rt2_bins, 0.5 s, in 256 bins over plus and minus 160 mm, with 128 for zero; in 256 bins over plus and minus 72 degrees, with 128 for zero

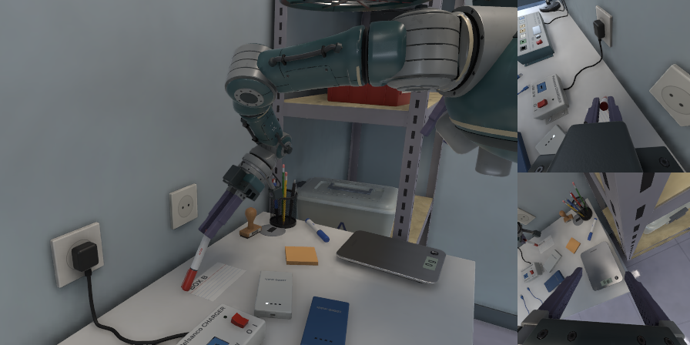R 326 -37 293, 18 38 -90, 37 -88 -30, 80. L 229 480 120, -36 62 -70, 86 50 0, 15. Camera -449 452 434, 96 -10 -28, -10 -99 2

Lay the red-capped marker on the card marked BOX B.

0 128 128 128 128 128 128 0 147 95 101 128 128 128 255
